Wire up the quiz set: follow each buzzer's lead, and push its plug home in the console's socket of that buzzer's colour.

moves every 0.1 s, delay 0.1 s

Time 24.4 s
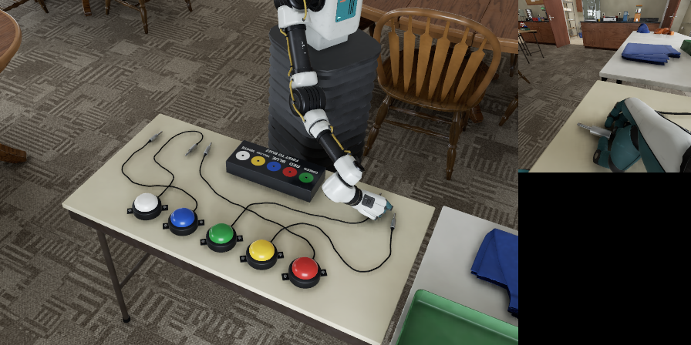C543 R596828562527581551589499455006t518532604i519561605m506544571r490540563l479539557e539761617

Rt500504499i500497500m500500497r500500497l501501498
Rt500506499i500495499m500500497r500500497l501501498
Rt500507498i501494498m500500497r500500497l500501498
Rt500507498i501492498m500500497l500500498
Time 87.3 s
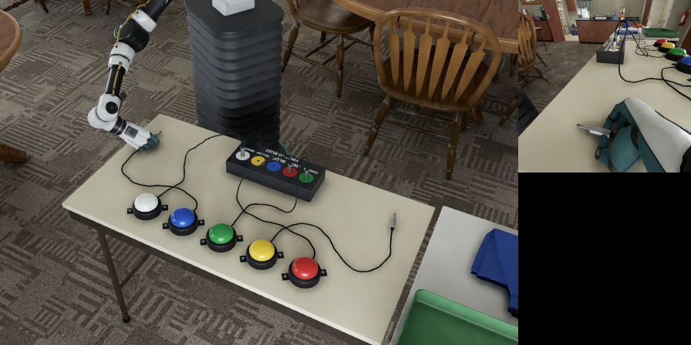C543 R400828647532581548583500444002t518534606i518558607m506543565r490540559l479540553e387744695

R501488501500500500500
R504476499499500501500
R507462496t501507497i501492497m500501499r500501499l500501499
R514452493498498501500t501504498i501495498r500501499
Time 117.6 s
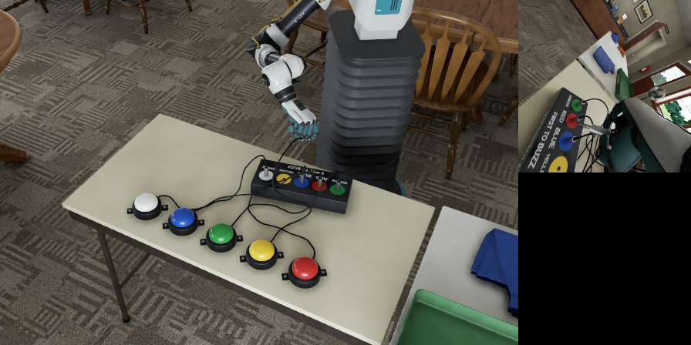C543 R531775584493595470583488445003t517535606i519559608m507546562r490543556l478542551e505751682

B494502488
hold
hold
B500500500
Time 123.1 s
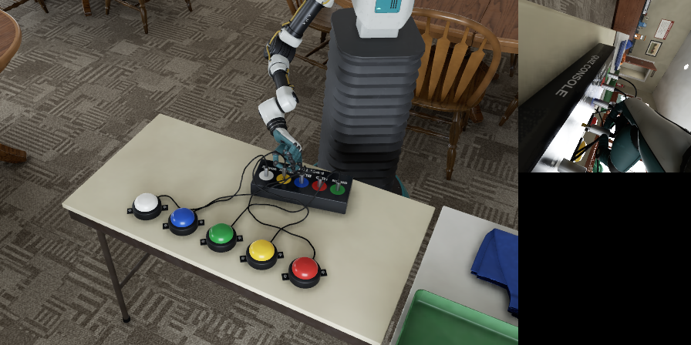C543 R519803577469543415594499465003t517535606i519560608m507546562r490543556l478542551e520767704

R501504501t501508497i501493497
R501503500t501506497i501494497
Rt500502499i500498499
Rt500499500i500501500
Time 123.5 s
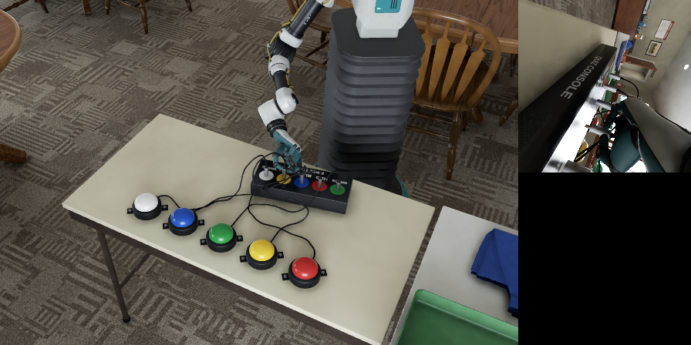C543 R519804578469543415594499465003t517535606i519560608m507546562r490543556l478542551e521767704

Rt501496501i500503500
Rt501496500i500504500
hold
Rt500498500i499502500m500499504r500499504l500499503
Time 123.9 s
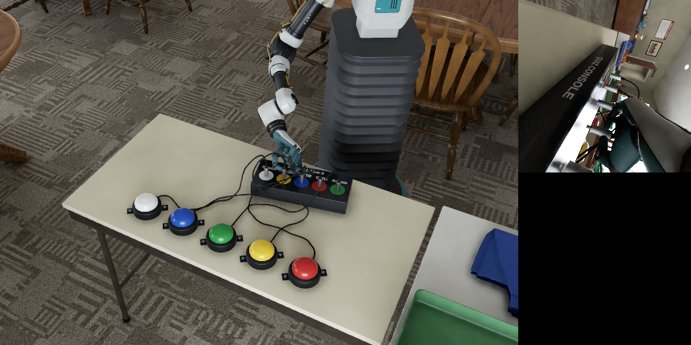C543 R519805578469544416594499465007t517532606i519562608m507546562r490543556l478542551e521767704

Rm500499506
R501497500m500500506r500497504l501498506
R500491499t500499500m500500506r500499505l500499503
R500484498t500501500m500499506r500499506l501499505
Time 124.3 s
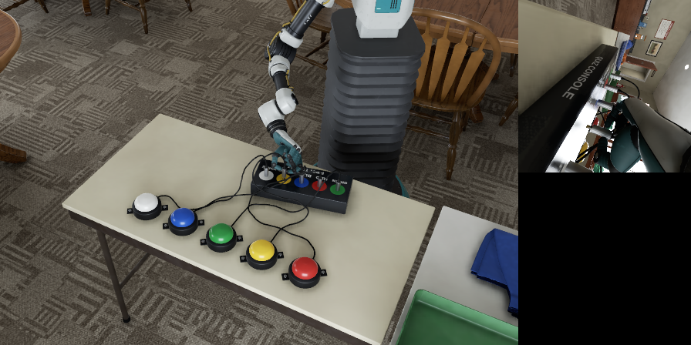C543 R519805578469544416594499465009t518530606i518564608m507545568r490541560l478540555e521767704

R500480498t500504499i500497499r500500504l501499503
R501481498t500501500i500499500r500500503
R501487499t500504498i501495498m499500500r500500499
Rt500498500i500500501m500500501r500500501
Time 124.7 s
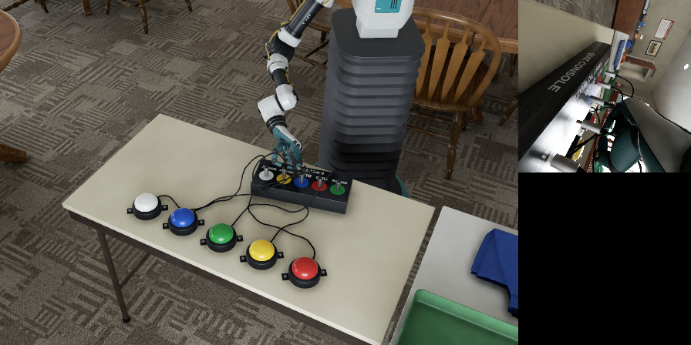C543 R519799577469544416594499465006t518532606i518563607m507543574r490540566l479539559e519766704

R501498500t500499501m500500501
Rt500502501i500496501r500500501
hold
Rt500504500i501495500
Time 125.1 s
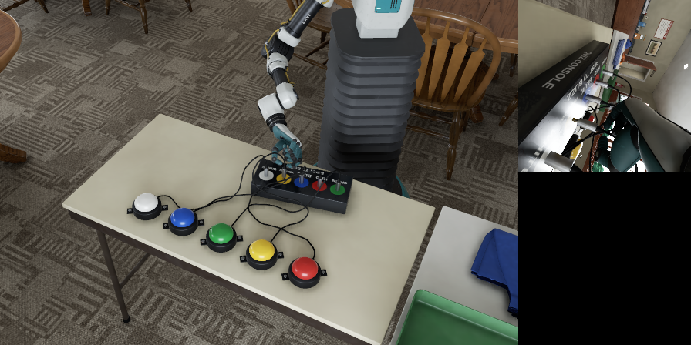C543 R519797577469544416594499465004t518533606i518560608m506543574r490540566l479539559e518765703

Rt500504500i501495500
Ri501495500
Ri501495499
Rt500502500i501495499
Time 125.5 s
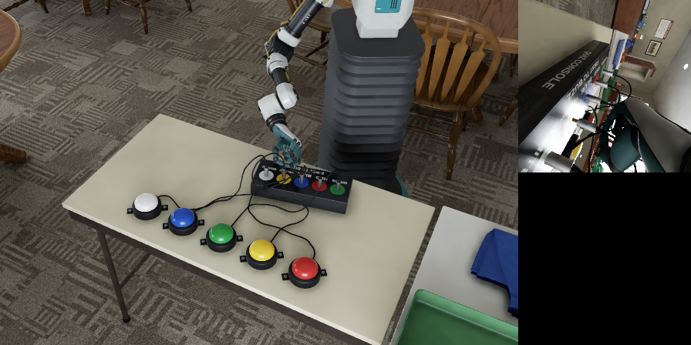C543 R519797576469544416594499465000t518537606i519554609m506543574r490540566l479539559e518765703

Rt500503500i501495499
Rt500504500i500499499
Rt500501499i500498498
Rt500504497i500494496m500500499r500500499
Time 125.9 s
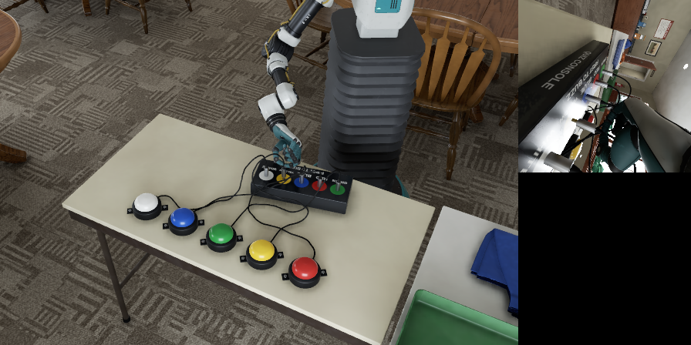C543 R519797577469544416594499465000t518538607i520554609m506543575r490540566l479539559e518765703

Rt501506496i501491495m500500497r500500497l500500497
R501499500l501500497
R501503500m500500497r500500497
R501507500m500500497r500500497l501501497
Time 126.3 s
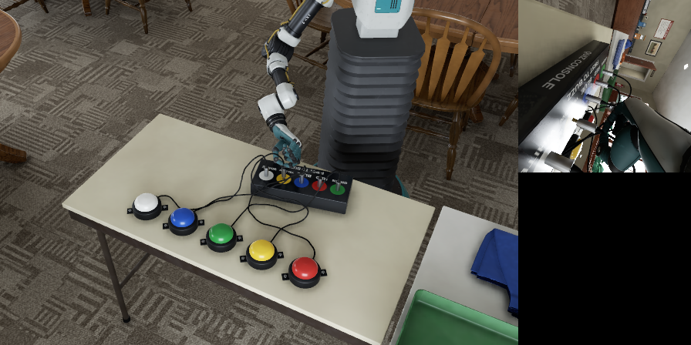C543 R519798576469543416594499465000t518538606i519552608m507544572r490540563l479539557e518765703

R501511501m500500497
R501514501t501508496i502492495m500500497r500500497l500500498
R500516501t501509495i502491494m500500497r500500497l500500498
R500516500t501510495i502489494m500500497l500500498
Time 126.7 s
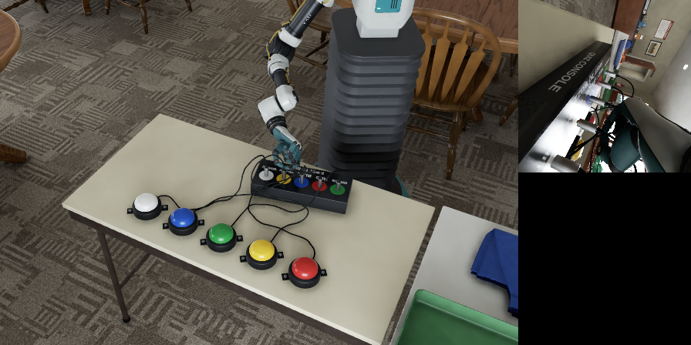C543 R519800576469543415594499465000t518538606i519552608m507544568r490540560l479539554e519766703

R500516501t501511494i502488493m500500497r500501498l500501498
R501519501t502512494i503487492m500500497
R500518501m500501498r500501499l500501499
Rm500501498r499501499l500501499
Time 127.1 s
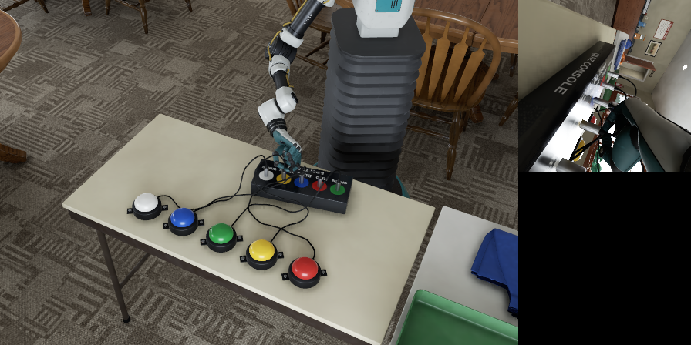C543 R519802576469542415594499465000t513539604i519552608m507544564r490541558l479540552e521767702

hold
hold
Rr500501499l500501500
hold
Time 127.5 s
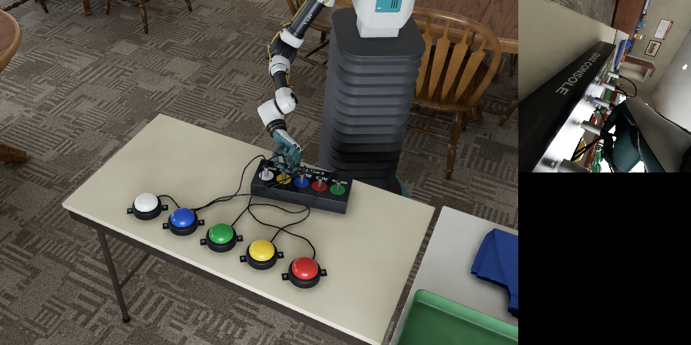C543 R519803576469542415594499465000t511539603i519552608m507545563r490541557l478541551e521767702

hold
hold
hold
R501505501i503487492r500501500
R502498500500500500500t507506499i502492495m500500502r500500501l501499501
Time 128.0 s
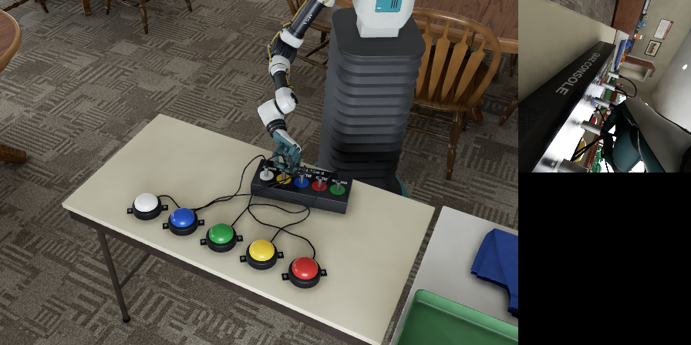C543 R519803576469542415594499465000t511539603i519552608m507545563r490542556l478542551e521767702

R501496500t506497503i500504498m500500504r500499506l501499503
R501495501t505490503i498513500m499499509r500499505l501497506
R504491505t504488503i498514500m500499506r500499507l501498506
R507486511t502490502m500500503r500499505l500499504
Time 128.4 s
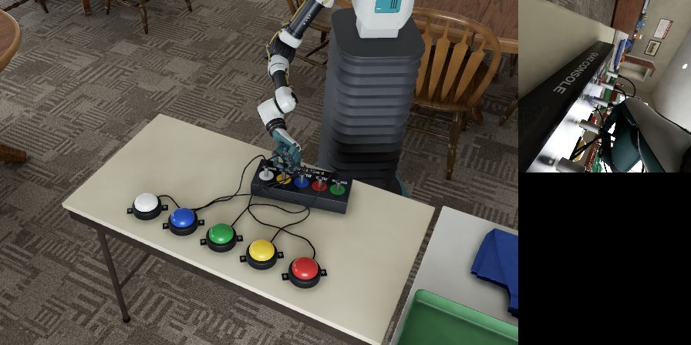C543 R519802576469543415594498465000t516536605i519557607m507544567r490541561l479540554e520767703

R509480520t501496500i500503500m500500502r500499503
R510476526t500495500i500505500m500500504r500500502l500500502
R511474529t497489501i498512500r500500501
R512475530t497489501i498511500
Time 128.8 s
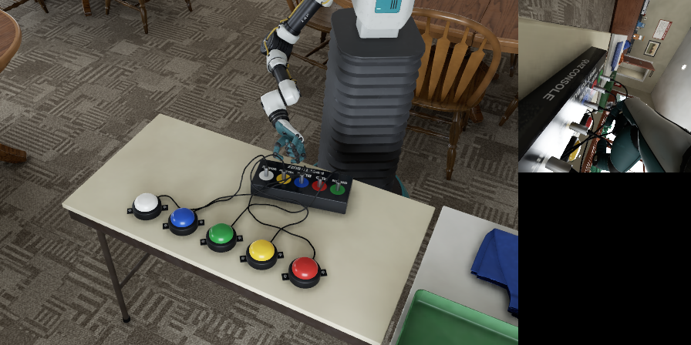C543 R522795583469543415594499465015t518526607i517567608m506544572r490540566l479539559e517764710

R512476528t499493500
R511479526
R510482521
R508487516
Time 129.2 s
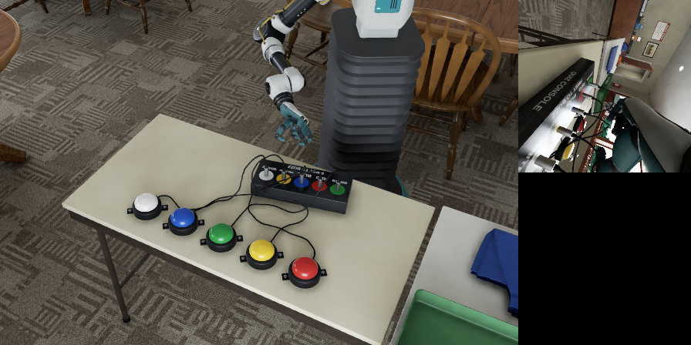C543 R526787594469543415594499465030t516516607i516578608m507544574r490540566l479539560e510757721

R506491511
R504494507
R502496504
hold
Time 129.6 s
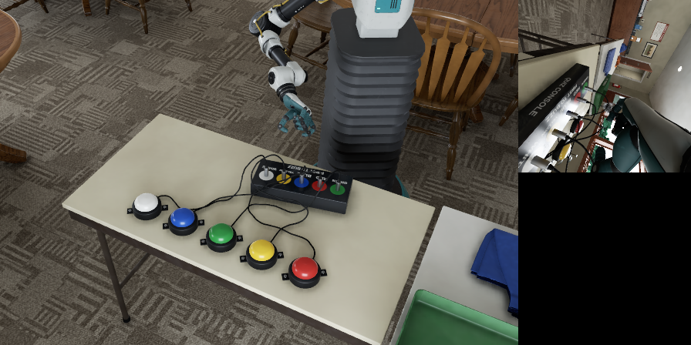C543 R528783599469543415594499465031t516516607i516578608m507544574r490540566l479539560e507753725

hold
hold
R502500499
B500501500
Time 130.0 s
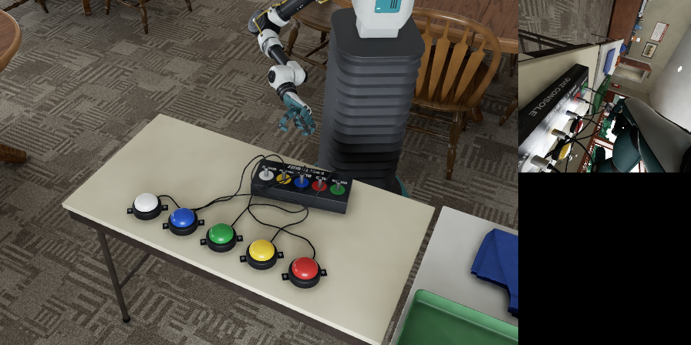C543 R528782600469542415594499465031t516516607i516578608m507544574r490540566l479539560e506752726

B503507501
B510519503
B517533506
B523544509
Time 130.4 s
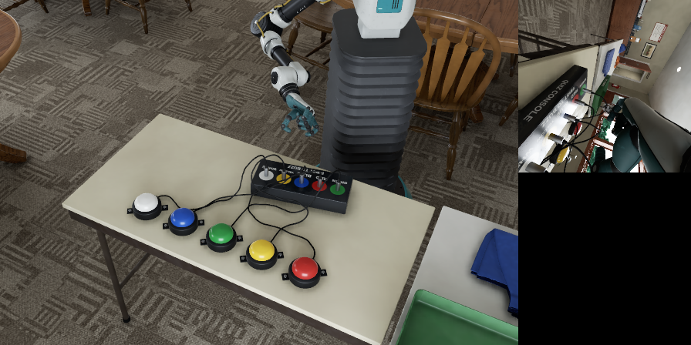C543 R532783598470542415594498466031t516516607i516578608m507544574r490540566l479539560e510753724

B526552511
B527554511
B527553511
B524546509
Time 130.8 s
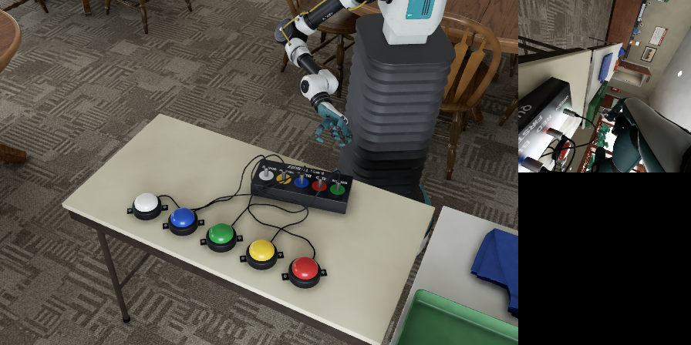C543 R560782584472542414595499468031t516516607i516578608m507544574r490540566l479539560e531753711

B519537507
B512525505
B506512503
hold
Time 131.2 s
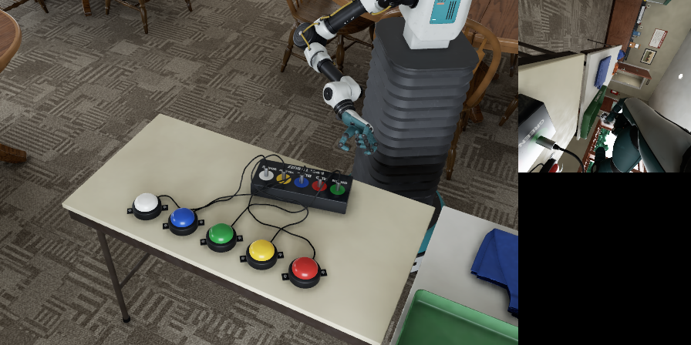C543 R576783575473543414595499470031t516516607i516578608m507544574r490540566l479539560e546752701

hold
hold
hold
hold
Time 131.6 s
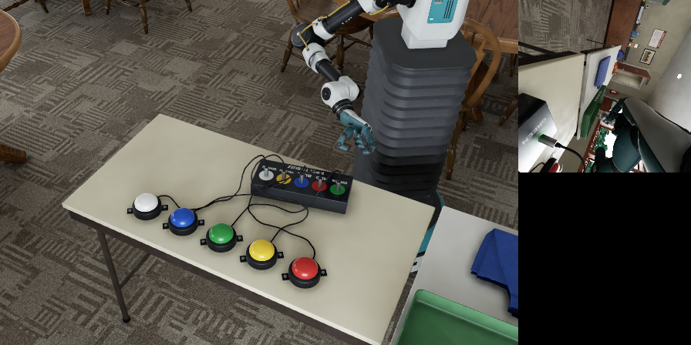C543 R574783577474543413595498470031t516516607i516578608m507544574r490540566l479539560e547752701

hold
R501499499
hold
hold
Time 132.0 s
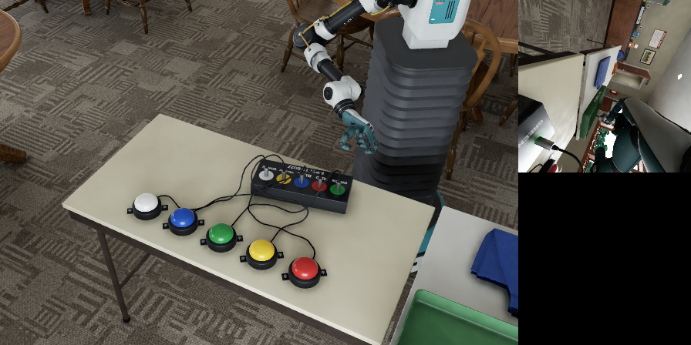C543 R576782576474542413595499470031t516516607i516578608m507544574r490540566l479539560e547752701

hold
R504499496
R508500492500501500500
R513503485501503499500
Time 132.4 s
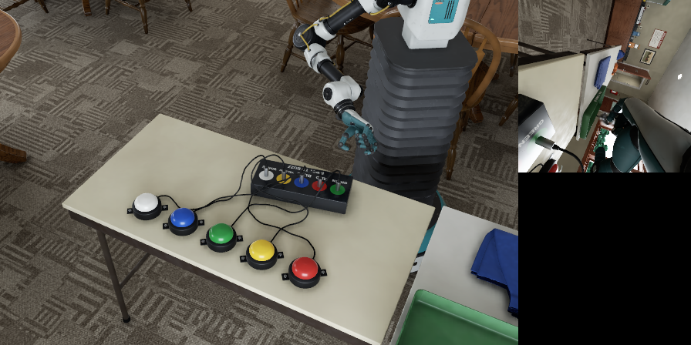C543 R576783575474542413595499470031t516516607i516578608m507544574r490540566l479539560e547753701

R516507479502507498500
R517512474503511497500
R515515473504514497500
R513518472505516496500
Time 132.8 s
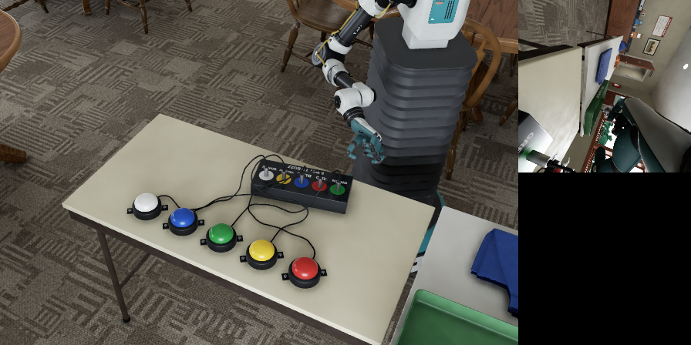C543 R581786567466545418592497460031t516516607i516578608m507544574r490540566l479539560e565768695

R510521472506517495500
R508523472506518495500
R506523474506518495500
R504522475506518495500
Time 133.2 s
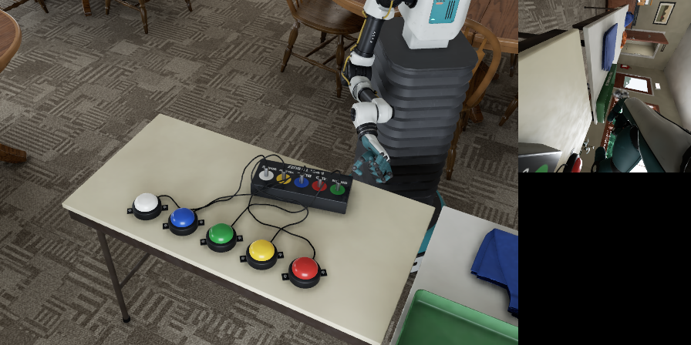C543 R584795557452554431580495440031t516516607i516578608m507544574r490540566l479539560e590779683

R502523477505518495500
R501522479505517496500
R500523481505516496500
R498521482504515496500
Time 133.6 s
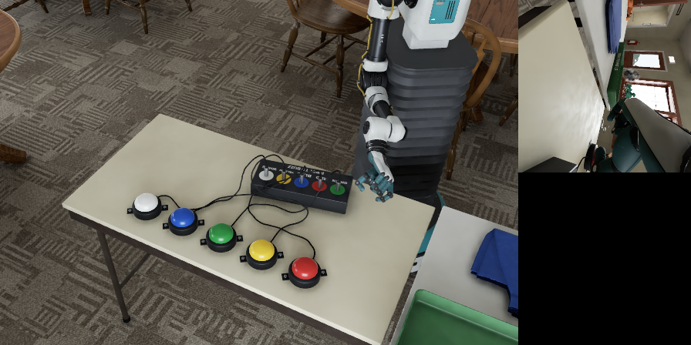C543 R584805549441562448563496423031t516516607i516578608m507544574r490540566l479539560e603779671

R496521484504515497500
R495520487504514497500
R494521489504513497500
R492520492503512497500
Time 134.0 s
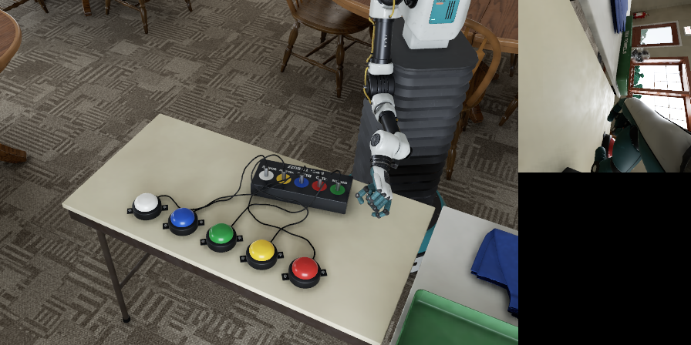C543 R582814543436568464547498412031t516516607i516578608m507544574r490540566l479539560e607777660

R491518494502510497500
R491514498501506498500
R491511501501503499500
R488506504
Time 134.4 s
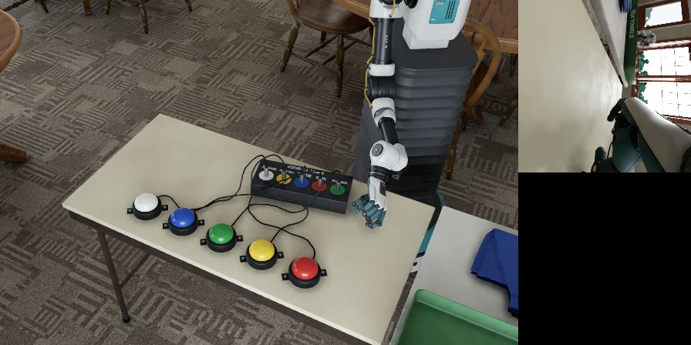C543 R578822541435571474536499407031t516516607i516578608m507544574r490540566l479539560e607774653

R484501505
R482498503500501500500
R483498500500502500500
R479499500500503501500
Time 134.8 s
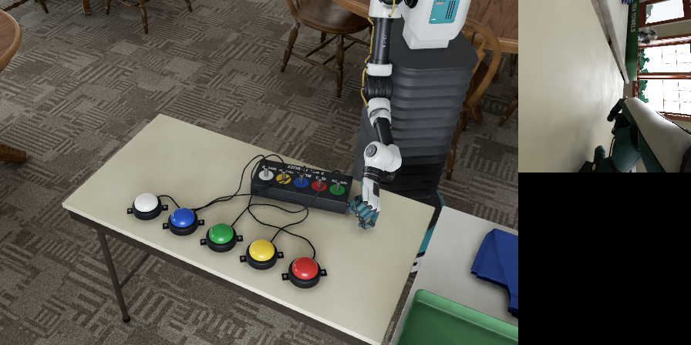C543 R573823542435571475535499406030t518517607i516578608m507544574r490540566l479539560e604774653

R474501500500502501500
R468502502500502501500t495498500
R463503504500501500500t492497500
R459505507501501501500
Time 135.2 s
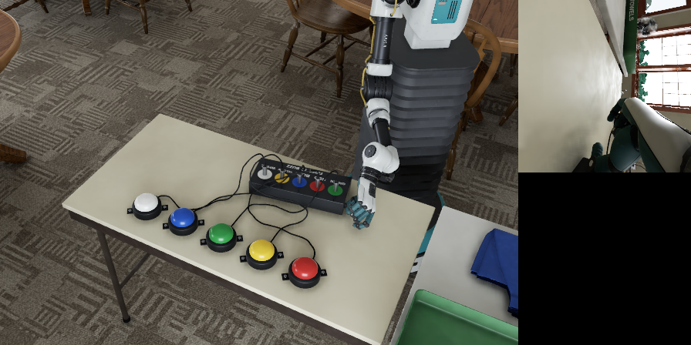C543 R569821541433571479528499404027t523519607i516578608m507544574r490540566l479539560e602773651

R457505510501501501500t490493500
R459506515501501501500t488490500
R460505518500500500500t486487500
R464504521501500500500t486484500
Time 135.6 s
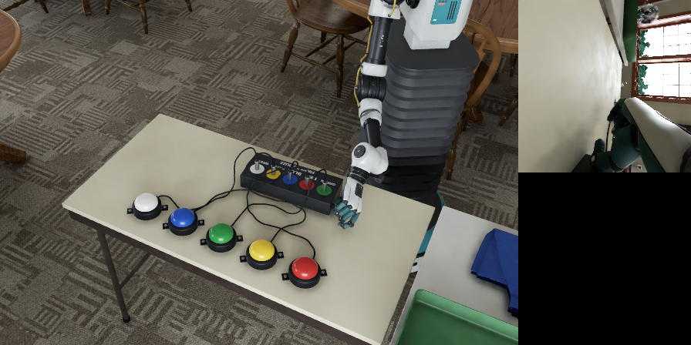C543 R558822543432571484522499402021t520525607i516578608m507544574r490540566l479539560e596772651

R467503521t487482499
R473501521501499501500t488480498
R478500520t490480497
R481499518t491480496
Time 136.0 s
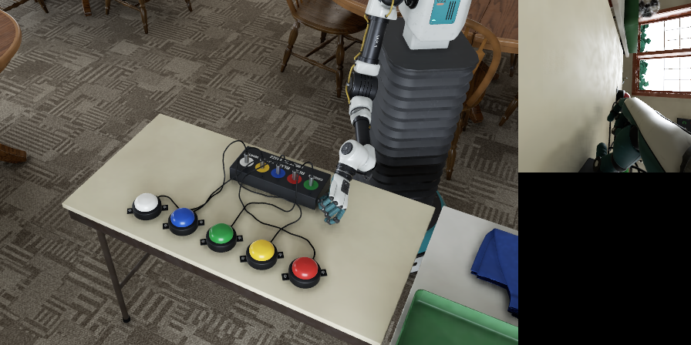C543 R548823549431571486519499402025t515521608i516578608m507544574r490540566l479539560e590773655

R486497515t492482495
R490497511t493485495
Rt494488495
Rt495491494
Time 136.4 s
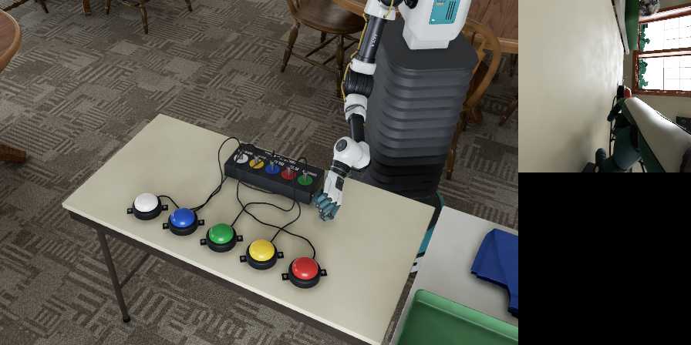C543 R545823552431571485519498402032t513514609i516578608m507544574r490540566l479539560e587774660

Rt496493494
Rt497495494
R497497503t498496494
Rt499496495
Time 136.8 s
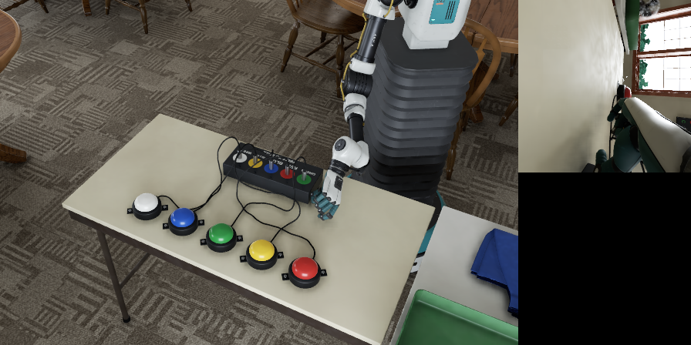C543 R544823553431571485520499402033t513513608i516578608m507544574r490540566l479539560e586774660

hold
Rt500495496
hold
Rt500495496
R500497502t500495496
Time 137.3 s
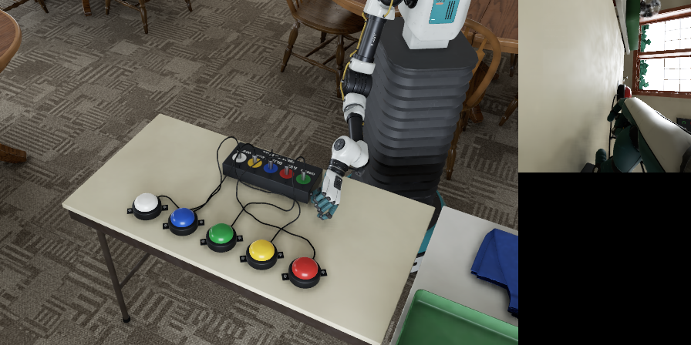C543 R544823553431571485520499402033t514513607i516578608m507544574r490540566l479539560e586774660

R506492500500500500500t501495496
R515484498
R525471498499500501500t501498497
R532459502499500502500t501502499
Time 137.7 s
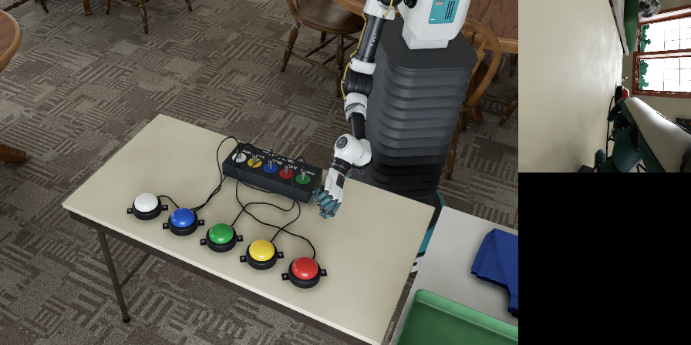C543 R547820552431571485520499402034t514512608i516578608m507544574r490540566l479539560e587774660

R532452510t501503499
R530449517500500501500
R525449523
R522449525
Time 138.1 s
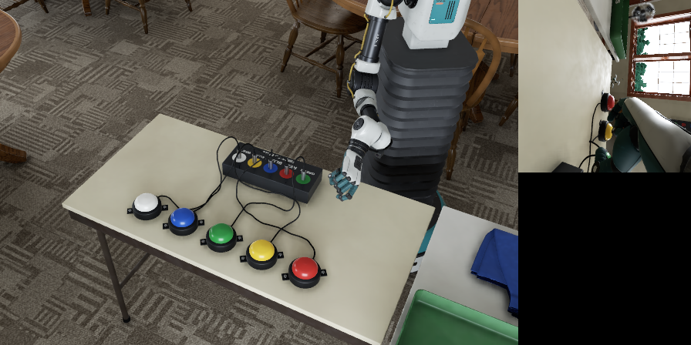C543 R558802556430569484520499402031t515515607i516578608m507544574r490540566l479539560e593777664

R518455525501500499500
R515462522501500498500
R511472518
R508479513
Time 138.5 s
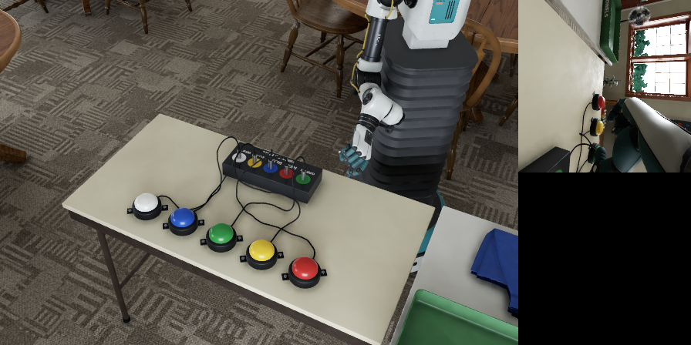C543 R565786565431571484521499402031t515516607i516578608m507544574r490540566l479539560e597778669

R504488507
R502494503
hold
hold
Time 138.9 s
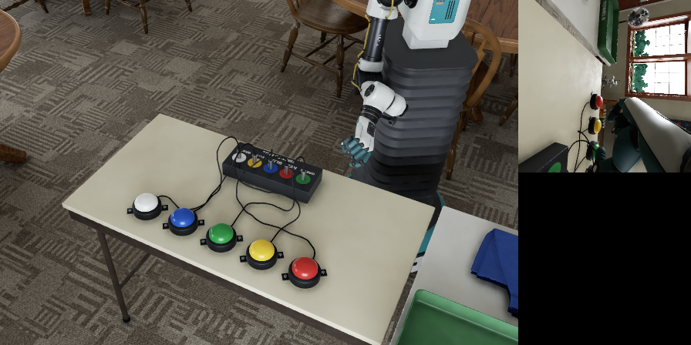C543 R566782568431571485521499402031t515516607i516578608m507544574r490540566l479539560e598779669

hold
hold
hold
hold
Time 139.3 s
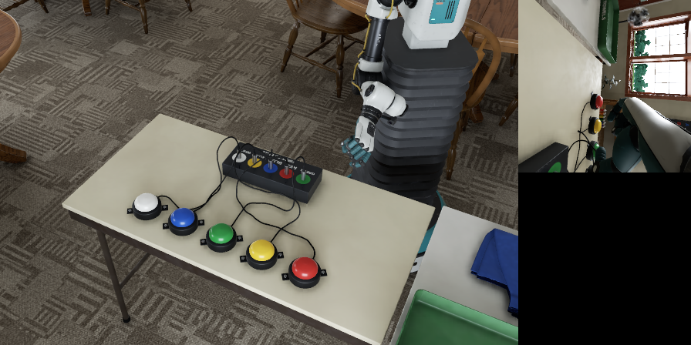C543 R566782568431571485520499402031t515516607i516578608m507544574r490540566l479539560e598779669

hold
hold
hold
hold
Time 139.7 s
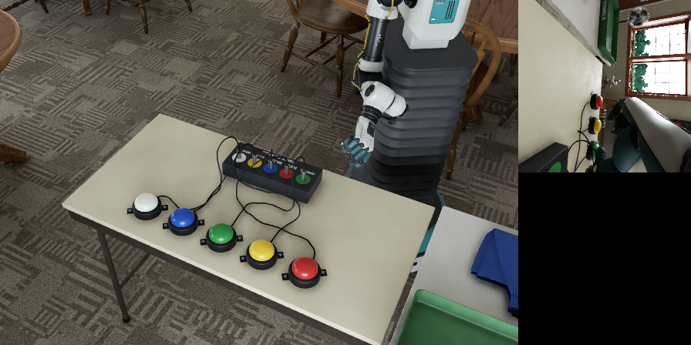C543 R566782568431571485520499402031t515516607i516578608m507544574r490540566l479539560e598779669

done
